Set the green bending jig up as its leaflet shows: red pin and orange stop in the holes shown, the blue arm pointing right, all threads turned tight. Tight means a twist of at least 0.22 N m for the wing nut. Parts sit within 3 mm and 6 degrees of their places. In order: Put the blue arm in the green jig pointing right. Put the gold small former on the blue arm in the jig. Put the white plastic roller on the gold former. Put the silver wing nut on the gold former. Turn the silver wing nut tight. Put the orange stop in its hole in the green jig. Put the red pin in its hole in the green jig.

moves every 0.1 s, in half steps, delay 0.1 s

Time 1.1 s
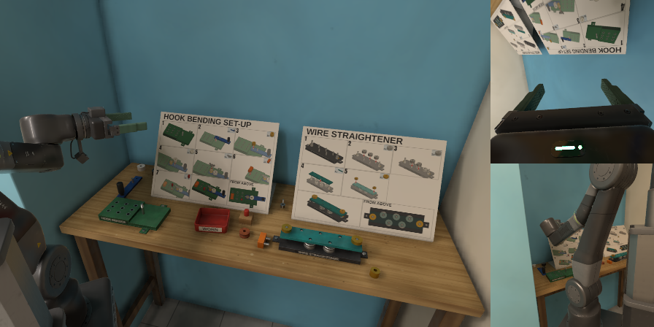C530 R430589453579512560439508579110e388541338

hold
B497497500
B489490500
B479481500
R506500497 B470472500
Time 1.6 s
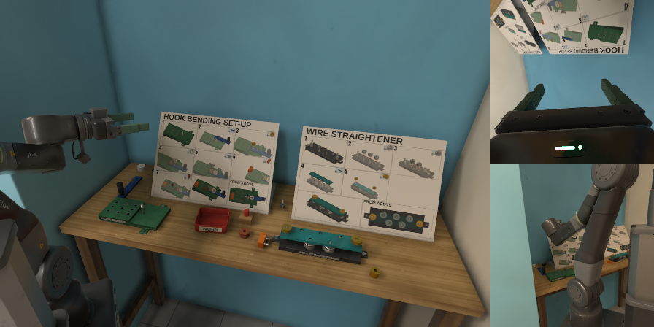C530 R435589451579512560439508579110e394541336

B463466500
B458462500
B456460500
B457461500
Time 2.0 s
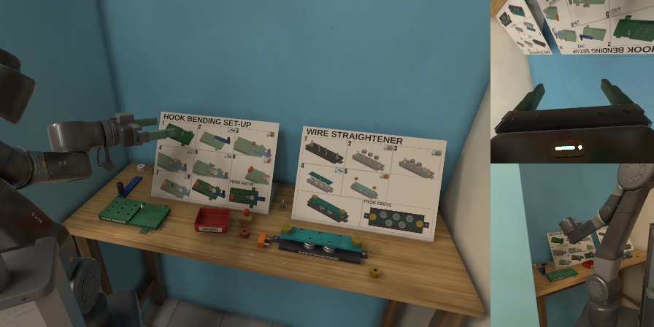C530 R458589441579512560439508579110e416541326

B461465499
B467470499
B475477500
B485486500
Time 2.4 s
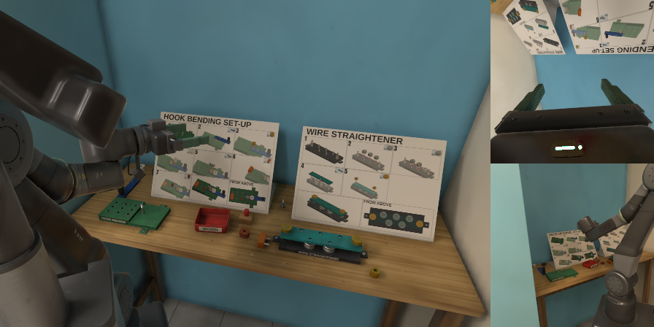C530 R477589432579512560439508579110e434541317

hold
hold
hold
hold
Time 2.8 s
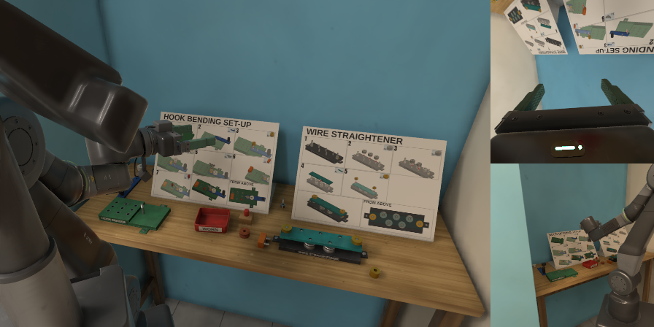C530 R477590432579512560439508579110e436541317

hold
hold
hold
R507512513512506519460
R515522529522514538460
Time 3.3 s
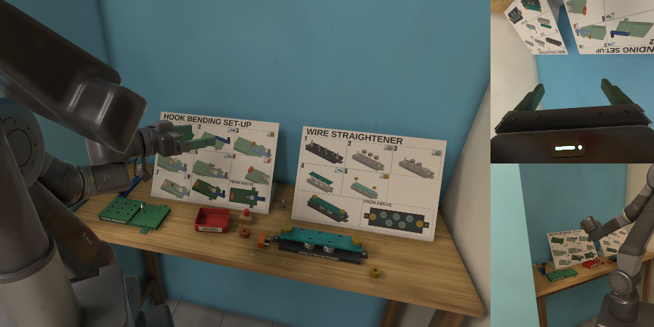C530 R478590432580513559440506580110e436541318

R516528537526518546460
R510528537528518545500
R502530538528518545460
R494530541527518548476
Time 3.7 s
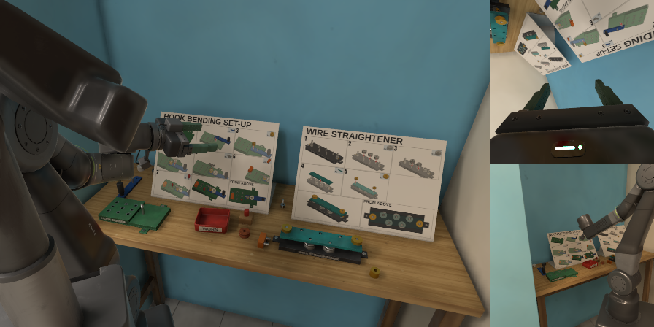C530 R481596440580529553455470584070e436538330

R484530544527520548500
R474530547529520547500
R465530550527518548500
R454530549525520548500
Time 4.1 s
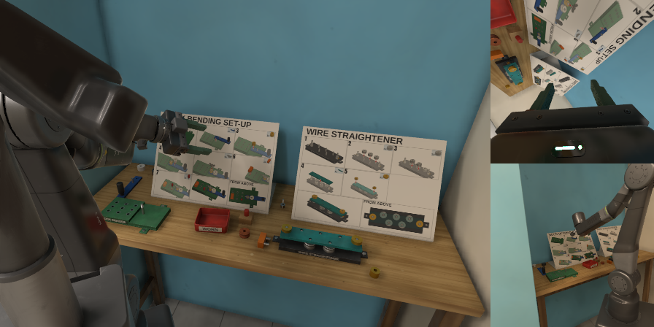C530 R477603450574546549484440579070e436537340

R444532550525520548500
R437532550525520548500
R426532549521522548500
R418534548519524548500
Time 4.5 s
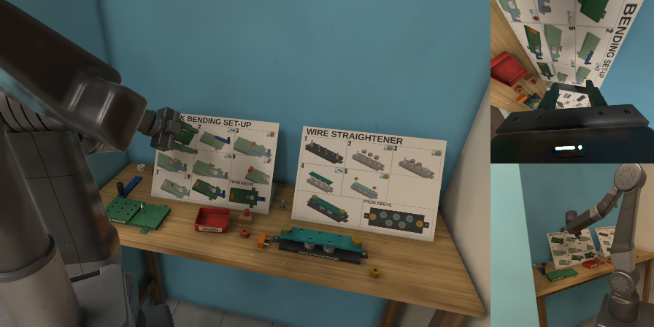C530 R466609460563560549516428567052e435537348

R414536546517524549500
R409538541517526549500
R403542537515528549500
R401546534511530549500
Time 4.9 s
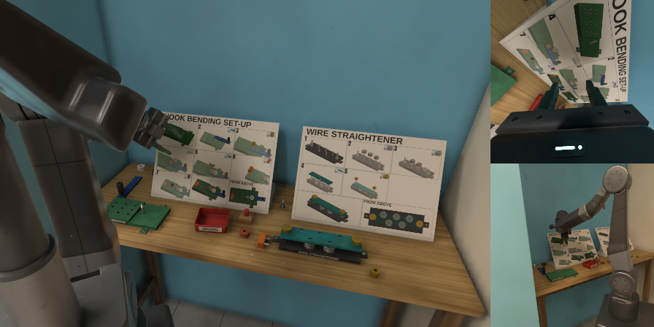C530 R445618471546575547559435548052e430538362

R402552529509532547500
R404556525507534548500
R406562521504534546500
R411568519502536544500
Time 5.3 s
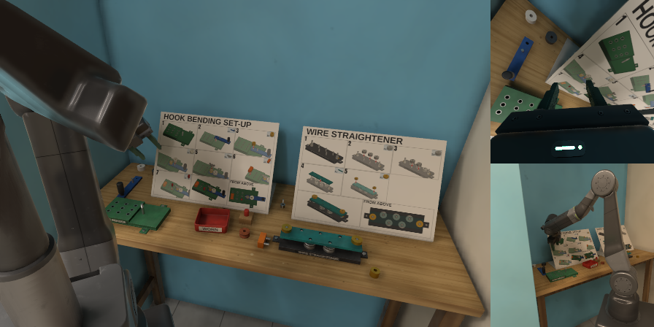C530 R423630478528586542588459525052e424541374

R421570516500536540500
R433568514497536536500
R447560511497532532500
R461552508499528526500
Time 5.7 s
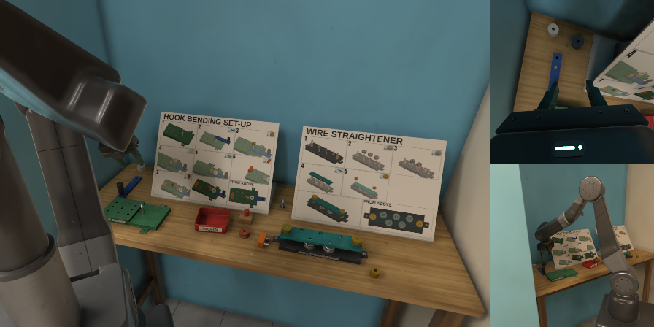C530 R406646482513592536599487498052e417545384

R473538507498522518500
R482528506499516514500
R492516501
R500504498500502502500
